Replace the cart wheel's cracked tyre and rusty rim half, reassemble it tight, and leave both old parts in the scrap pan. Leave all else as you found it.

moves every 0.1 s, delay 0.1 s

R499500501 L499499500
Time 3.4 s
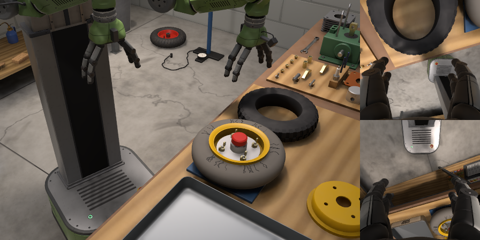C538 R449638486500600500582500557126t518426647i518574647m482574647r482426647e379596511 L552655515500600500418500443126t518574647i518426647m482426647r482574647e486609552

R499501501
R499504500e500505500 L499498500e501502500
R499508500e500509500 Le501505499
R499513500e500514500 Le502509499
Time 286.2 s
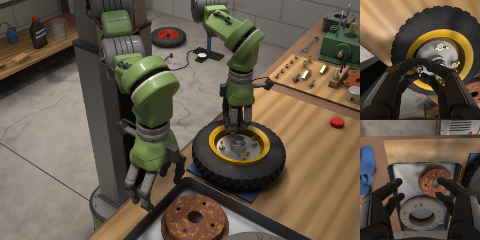C538 R484648382500600500559500581072t519456647i518544647m482544647r482456647e463610452 L534663452500600500516500401000t518508646i518496646m482493646r482508647e518608527

L502501502m500516492
Lt500494498i500508497m500510496r500490496
Lt500496498i500506497m500508496r500492496
Li500505498m500507497r500493497
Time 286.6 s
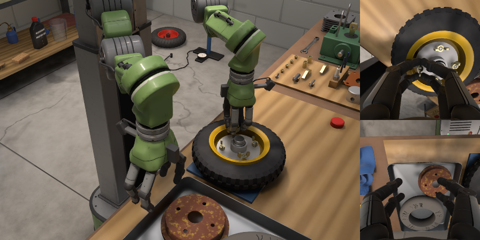C538 R484648382500600500559500581072t519456647i518544647m482544647r482456647e463610452 L535663452500600500516500401000t518507646i518496645m482493646r482507646e519608527

L499498501t500495498i500507497m500509496r500491496
Lt500494497i500509495m500510495r500489495
Lt500492496i500510494m500512494r500487494
L500499502t500491496i500512494m500514493r500486493
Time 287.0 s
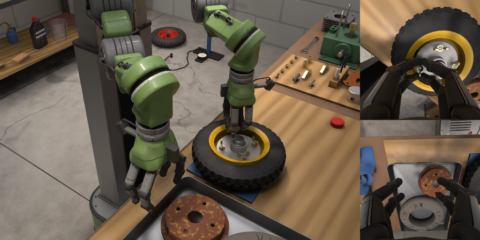C538 R484648382500600500559500581072t519456647i518544647m482544647r482456647e463610452 L535663452500600500516500401000t518508646i518496646m482493646r482508646e519608527

Lt500490495i500513493m500515492r500484492
Lt500491496i500513494m500514493r500485493
Lt500493497i500510496m500512495r500488495
Lt500496499i500505498m500507498r500493497
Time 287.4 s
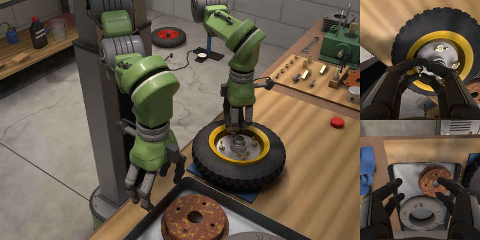C538 R484648382500600500559500581072t519456647i518544647m482544647r482456647e463610452 L535663452500600500516500401000t518507646i518496645m482493646r482507646e519608527

hold
Lt500495498i500507497m500509496r500490496
Lt500493497i500509496m500511495r500489495
Lt500492496i500511495m500513494r500487494
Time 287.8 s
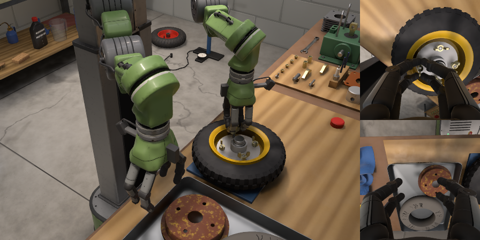C538 R484648382500600500559500581072t519456647i518544647m482544647r482456647e463610452 L535663452500600500516500401000t518508646i518496646m482492646r482508646e519608527

L500500501t500491496i500513494m500515493r500485493
L501502501t500490495i500514493m500516492r500484492
L501503501t500495497i500508496m500509495r500490495
L500503502t500499499i500501499m500504498r500496498
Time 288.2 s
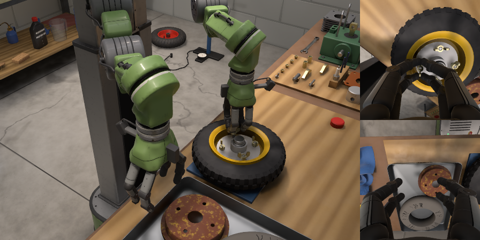C538 R484648382500600500559500581072t519456647i518544647m482544647r482456647e463610452 L535663452500600500516500401000t518507646i518496645m482493646r482508646e519608527

L500503502t500497498i500505498m500507497r500493497
L500505502t500493497i500510495m500512495r500488495
L500505501t500492497i500511495m500513494r500486494
L499504501m500513494
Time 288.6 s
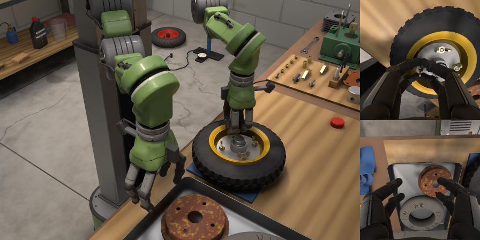C538 R484648382500600500559500581072t519456647i518544647m482544647r482456647e463610452 L535665452500600500516500401000t518507645i518497645m482493646r482508646e519609528

L499503501
hold
Lt500491496i500513494m500515493r500485493
Li500514493
hold
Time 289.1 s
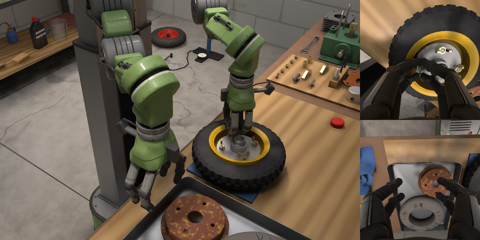C538 R484648382500600500559500581072t519456647i518544647m482544647r482456647e463610452 L535666452500600500516500401000t518508646i518496645m482492646r482507646e519609528

Lt500493496i500510494m500512494r500488494
Lt500500499i500500498m500503498r500497498
Lt500506500i500491501m500495500r500506500
Lt500507501i500489502m500493501r500508501
Li500488502m500492501r500508501
Li500494501m500495501r500505501
Li500495501
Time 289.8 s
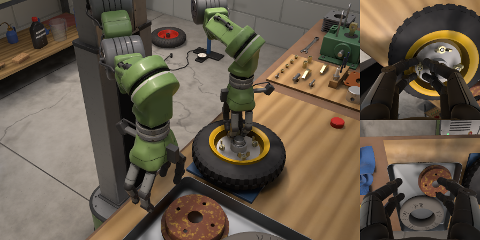C538 R484648382500600501559500581072t519456647i518544647m482544647r482456647e463610452 L535666452500600500516500401010t518514646i518488646m482487646r482513646e519609527

Lr500504501
L500496502i500495502r500504501
L500490502m500497501r500505501
L500483502r500503500
L500479502i500501500m500500499r500499500
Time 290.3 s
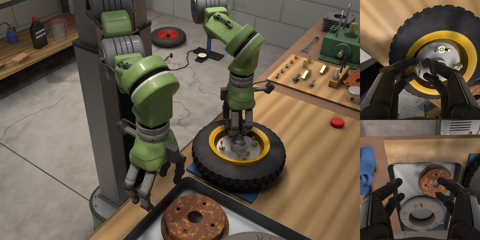C538 R484648382500600500559500581072t519456647i518544647m482544647r482456647e463610452 L535665452500600500516500401015t518515647i518484647m482485647r482516647e519609527

L501478500500492500500i500502499m500501500
L503480498500482500500
L504485497500467500500
L503492498500453500500
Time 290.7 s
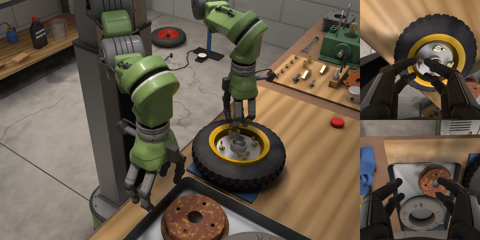C538 R484648382500600500559500581072t519456647i518544647m482544647r482456647e463610452 L536657451500600500527499404014t518515647i518485647m482485647r482515647e519605527

L502497499500444500500
L502498500500441500500
L502498499500441500500
L503498499499441500500
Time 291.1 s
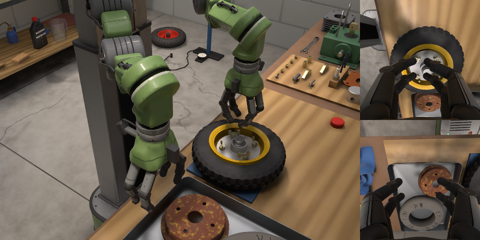C538 R484648382500600501559500581072t519456647i518544647m482544647r482456647e463610452 L537655450500600500584500446014t518515647i518485647m482485647r482515647e520600525

L503498499499441500500
L503499499500441500500
L503499498500441500500
L503499498500442500500
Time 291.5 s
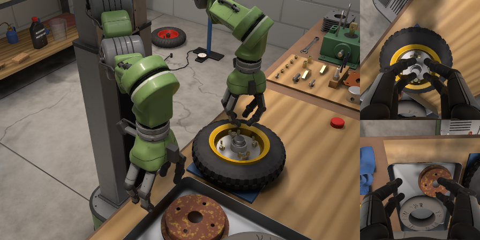C538 R484648382500600500559500581072t519456647i518544647m482544647r482456647e463610452 L538654449500600500597500526014t518515647i518485646m482485647r482515647e520596525

L503499498500442500500
L503500498499441500500e502493496
L503499498499441500500
L503500499500441500500e502498496
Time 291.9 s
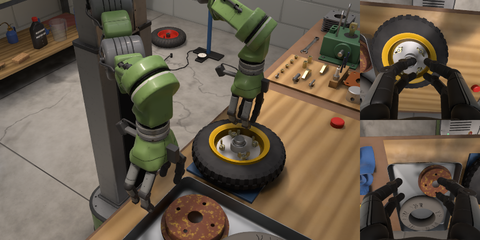C538 R484648382500600500559500581072t519456647i518544647m482544647r482456647e463610452 L539654447500600500547500589014t518515647i518485646m482485647r482515647e521591523

L503499498500442500500
Re500499499 L503500498500441500500e502502496
L503499498499441500500
L503500499500441500500
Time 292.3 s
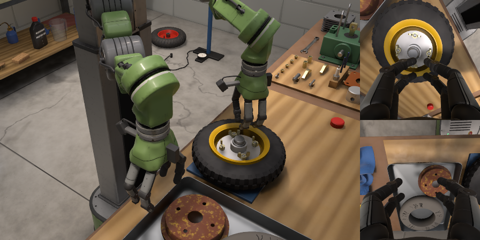C538 R484648382500600500559500581072t519456647i518544647m482544647r482456647e463610452 L541654446500600500466500594014t518515647i518485646m482485647r482515647e522590521

L503498498500441500500
L503499499500442500500
L503499498499442499500
L503500498499442499500
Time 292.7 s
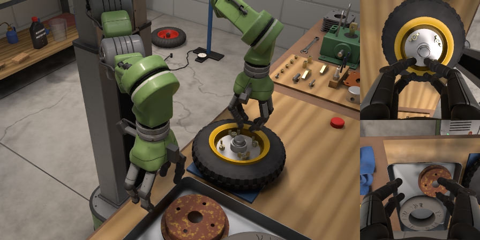C538 R484648382500600501559499581072t519456647i518544647m482544647r482456647e463610452 L542654445500600500408500539014t518515647i518485646m482485647r482515647e523587520

L503500499500445500500
L503499499500451500500
L502499500500461500500
L501499500499472500500
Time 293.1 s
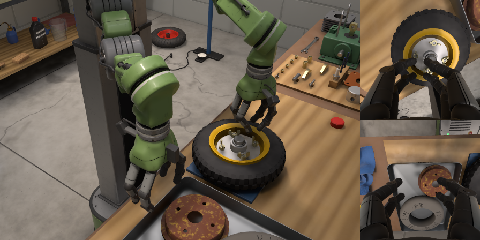C538 R484648382500600500559500581072t519456647i518544647m482544647r482456647e463610452 L543655444500600500407500464014t518515647i518485646m482485647r482515647e523584518

L500499500500483500500
L500500501
hold
hold
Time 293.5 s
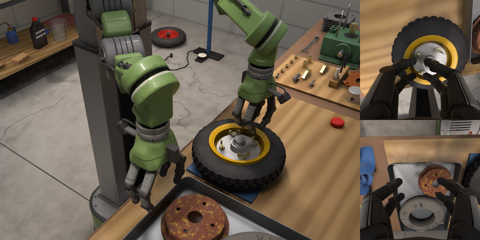C538 R484648382500600500559500581072t519456647i518544647m482544647r482456647e463610452 L544655443500600500420500439014t518515647i518485646m482485647r482515647e524584518

hold
Lt500495501i500501501m500500501r500500501
Lt500482500i500503504m500505502r500497504
Lt500462494i500504508m500502507r500496506
Lt500453485i500505507m500505507r500499508
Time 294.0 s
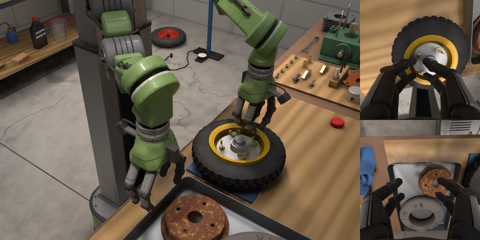C538 R484648382500600500559500581072t519456647i518544647m482544647r482456647e463610452 L544655443500600500420500440008t518509648i518485648m482485648r482515648e524584518

Lt500461484m500504505r500495504
Li500512500
Lt500479485m500505500r500495500
Lt499487490i500515498m500503498r500497499
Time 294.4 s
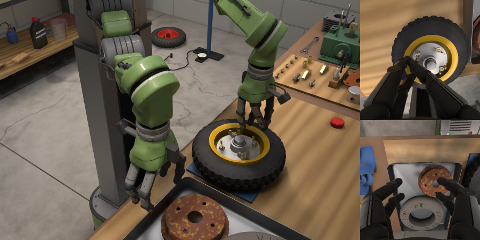C538 R484648382500600501559500581072t519456647i518544647m482544647r482456647e463610452 L544655443500600500420500440000t518479645i518470657m482489655r482512655e524584518

Lt494496494i500526488m500508489r500494490
Lt489511501i500524471m500507472r500494472
Lt485519501i500517460m500496459r500503458
Lt487519501i500512461m500494462r500504461
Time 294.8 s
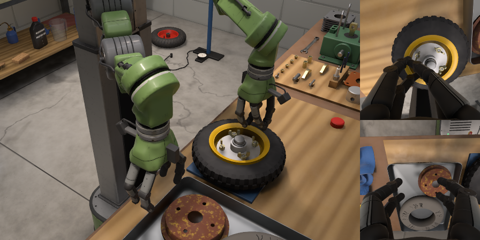C538 R484648382500600500559500581072t519456647i518544647m482544647r482456647e463610452 L544655443500600500420500440000t513482644i518475652m482495646r482507647e524584518

Lt494513500m500494479r500504478
Lt497506500i500497488m500497495r500503492
Lt499501500m500498497r500502497
Li500500496
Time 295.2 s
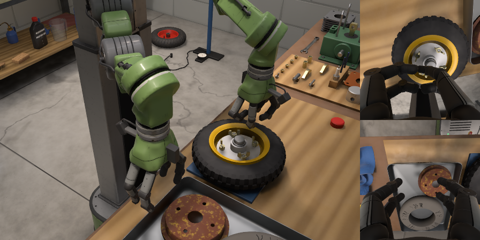C538 R484648382500600501559500581072t519456647i518544647m482544647r482456647e463610452 L544655443500600500420500440000t501501645i518488613m482490611r482510611e524584518

L500502501
L500507501e500508500
L500512501i500501499
L499514502t500499501
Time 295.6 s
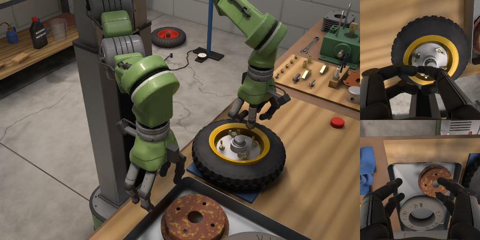C538 R484648382500600500559500581072t519456647i518544647m482544647r482456647e463610452 L544656443500600500420500440000t500500645i518488609m482489608r482511608e524585518

L499515501i500501499
L499518501
L500516501t500500501
L500512502
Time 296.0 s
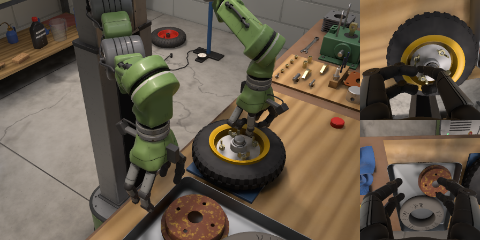C538 R484648382500600500559500581072t519456647i518544647m482544647r482456647e463610452 L544663443500600501420500440000t500499646i518489608m482489608r482511608e524588517

L502507504499515500500
L504503508499537500500
L507500508499552500500
L508499507500556500500t500500499
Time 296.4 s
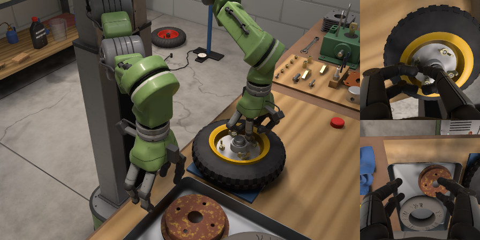C538 R484648382500600501559500581072t519456647i518544647m482544647r482456647e463610452 L544667444500600500409500460000t500500647i518489608m482489608r482511608e524591518

L510500504500556500500
L510500501500556500500t500497498
L510500498500556500500t500495498
L508500495500556499500
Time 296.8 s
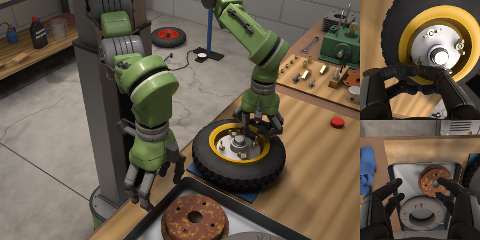C538 R484648382500600500559500581072t519456647i518544647m482544647r482456647e463610452 L548667445500600500407500537000t500504648i518489608m482489608r482511608e525594519

L506499493499556499500t500494498
L503499492499556500500t500493497
L500499491500556500500t501493497
L498499490500556500500t501493497
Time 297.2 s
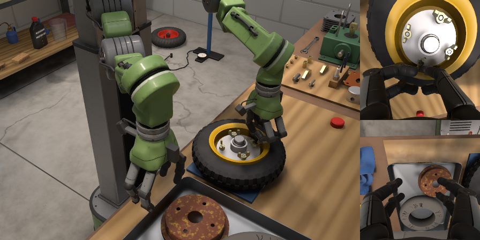C538 R484648382500600500559500581072t519456647i518544647m482544647r482456647e463610452 L550667443500600500460500592000t499502648i518489608m482489608r482511608e526596516

L495498491500556500500
L492498493499554500500t501494498
L492494496499523500500
L494488499499477500500
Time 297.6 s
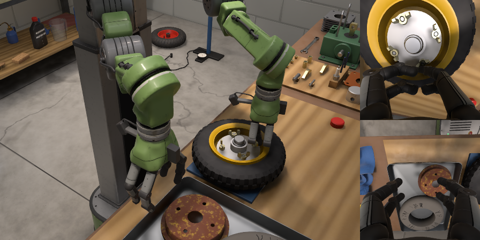C538 R485648382500600500559500581072t519456647i518544647m482544647r482456647e463610452 L549667440500600500536500593000t500500646i518489608m482489608r482511608e526597514

L496486503500446500500
L496491507500437500500
L496496508500436500500t500503501
L496498508499436500500t500504502
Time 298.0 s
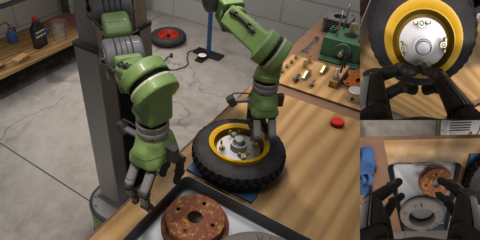C538 R484648382500600501559499581072t519456647i518544647m482544647r482456647e463610452 L547663440501600500484500599000t501495645i518489608m482489608r482511608e525594514

L497500509499436501500t500504502
L497500509500437501500
L496500508500436500500
L496500508500436500500
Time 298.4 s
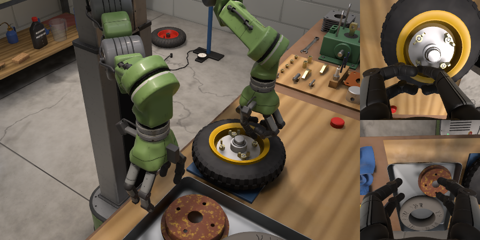C538 R484648382500600501559500581072t519456647i518544647m482544647r482456647e463610452 L546663443500600499413500549000t501499647i518489608m482489608r482511608e525591517

L497505506500436500500
L499511504500439500500
L502511503500472500500
L507505504500520500500
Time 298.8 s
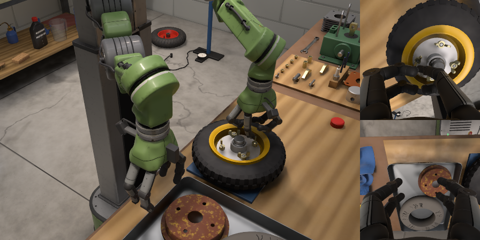C538 R484648382500600500559500581072t519456647i518544647m482544647r482456647e463610452 L545665445500600500407500463000t501499647i518489608m482489608r482511608e524588518

L510500503500553500500
L510499501500563500500
L509500498500564500500
L508500495500564500500t500497498
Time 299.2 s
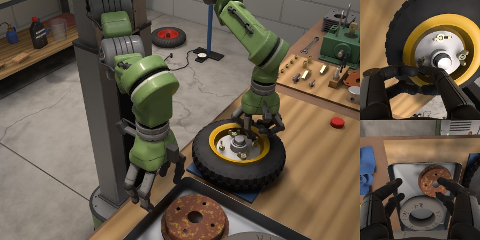C538 R484648382500600500559500581072t519456647i518544647m482544647r482456647e463610452 L548667445500600500401500513000t500502648i518489608m482489608r482511608e525591518

L506500493499564500500t500496498
L503499491499565500500
L500499491499565500500t501494498
L497499491500565500500
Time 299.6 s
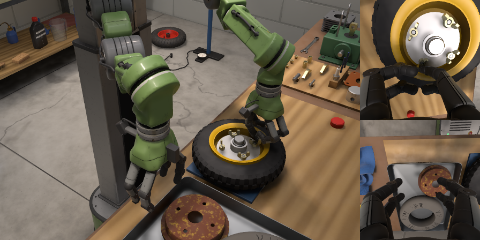C538 R484648382500600500559500581072t519456647i518544647m482544647r482456647e463610452 L550667443500600500448500585000t499503648i518489608m482489608r482511608e527593516

L494499492500564500500t501493498
L492498494499562500500
L492494496499529500500t501494498
L495488499499481500500t502494497
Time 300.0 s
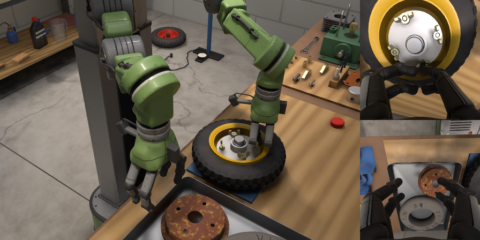C538 R485648382500600500559500581072t519456647i518544647m482544647r482456647e463610452 L549667440500600500533500594000t499501647i518489608m482489608r482511608e526596513

L496486502500448500500
L496491506500438500500
L496497508500436500500t500503501
L497499509500437500500t499504502
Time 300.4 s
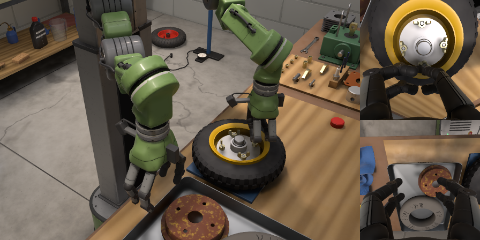C538 R484648382500600501559499581072t519456647i518544647m482544647r482456647e463610452 L547663440500600500484500599000t501495644i518489608m482489608r482511608e526592514

L498499507500454500500t499504502
L499499504500478500500
hold
hold
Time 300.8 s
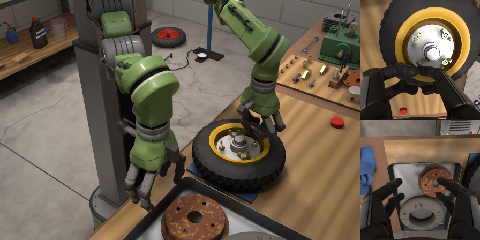C538 R484648382500600500559500581072t519456647i518544647m482544647r482456647e463610452 L546663442500600500428500570000t500499646i518489608m482489608r482511608e525590516

Re500499499 L498499504499476500500e499512503
L496499507499451500500
L495501509500438500500
L496501508500436500500
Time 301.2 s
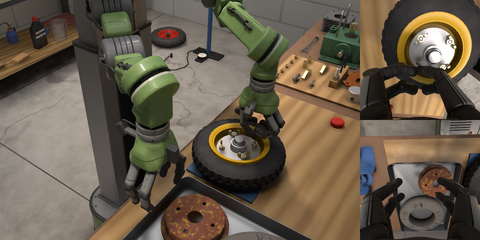C538 R484648382500600501559499581072t519456647i518544647m482544647r482456647e463610452 L546663443500600500410500543000t500500646i518489608m482489608r482511608e524592518

L498507506500436500500
L500512503500444500500
L504509502500486500500
L508504504500532500500
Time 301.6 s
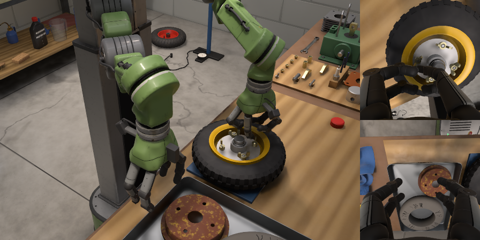C538 R484648382500600500559500581072t519456647i518544647m482544647r482456647e463610452 L545666445500600500408500460000t500500646i518489608m482489608r482511608e524589518

L509499503499558500500
L510499501500564500500
L509500498500565500500
L508500494500564500500t501496499
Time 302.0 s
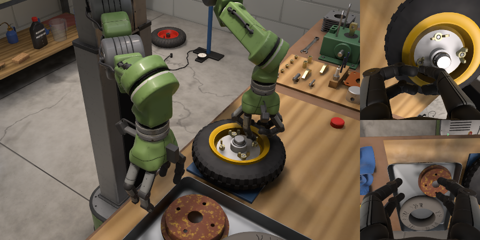C538 R484648382500600500559500581072t519456647i518544647m482544647r482456647e463610452 L548667445500600500402500520000t500503648i518489608m482489608r482511608e525592519

L505500492500564500500t501495499
L503499491500564500500
L499499491499564500500t501494498
L496499491499565500500t501494498
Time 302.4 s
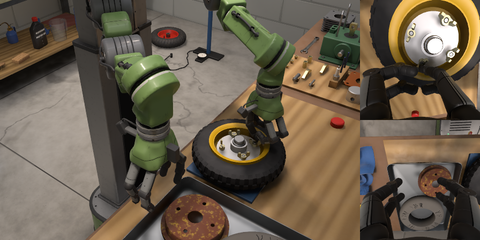C538 R485648382500600500559500581072t519456647i518544647m482544647r482456647e463610452 L550667442500600500454500589000t499503648i518489608m482489608r482511608e527594515

L493499493499565500500t501493497
L491498495500556500500
L493493497500514500500t502493497
L495487499499469500500
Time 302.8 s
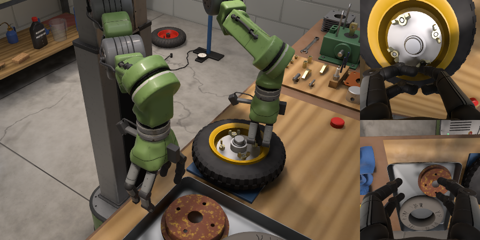C538 R485648382500600500559500581072t519456647i518544647m482544647r482456647e463610452 L549667440500600500537500593000t499501647i518489608m482489608r482511608e526596513

L496487503499443500500t502494498
L496493508500437500500t501499500
L496497509500436500500t499503501
L497498509500436500500t499504502
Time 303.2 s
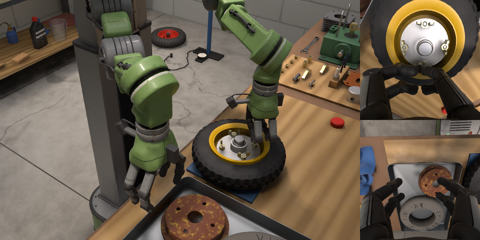C538 R484648382500600500559499581072t519456647i518544647m482544647r482456647e463610452 L547663440500600500467500594000t501495645i518489608m482489608r482511608e525592515

L497500509500436500500t499504501
L497500508500436500500
L496501508499437500500t500501500
L496501508499437500500
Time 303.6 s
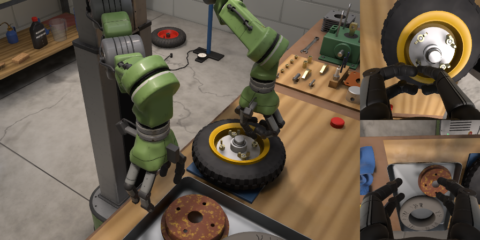C538 R484648382500600501559500581072t519456647i518544647m482544647r482456647e463610452 L546663443500600500410500543000t500500646i518489608m482489608r482511608e525589517

L497507506500436500500
L499511503500444500500
L504509503500486500500
L508503504500532500500
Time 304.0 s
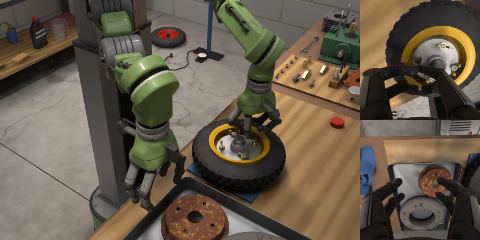C538 R484648382500600500559500581072t519456647i518544647m482544647r482456647e463610452 L545666445500600500408500460000t500500646i518489608m482489608r482511608e524589518

L510500502500558500500
L510500500500564500500
L509500497500564500500
L508500495500564500500t501496499
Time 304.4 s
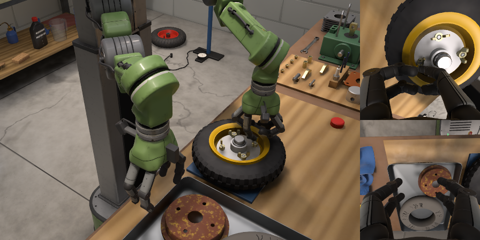C538 R484648382500600500559500581072t519456647i518544647m482544647r482456647e463610452 L548667445500600500402500520000t500503647i518489608m482489608r482511608e525592518

L505500492500564500500
L502499491499564500500t501495499
L499499491499564500500t501494498
L496499491499564500500t501493498
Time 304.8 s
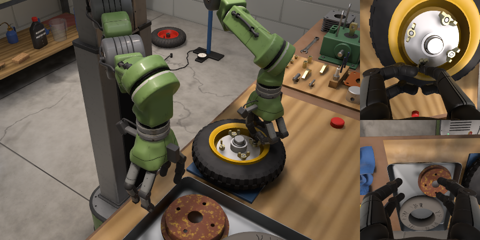C538 R485648382500600500559500581072t519456647i518544647m482544647r482456647e463610452 L550667442500600500454500589000t500503648i518489608m482489608r482511608e527594515

L493499493500565500500
L491498494500557500500t501493498
L493492497499515500500
L496487500499469500500
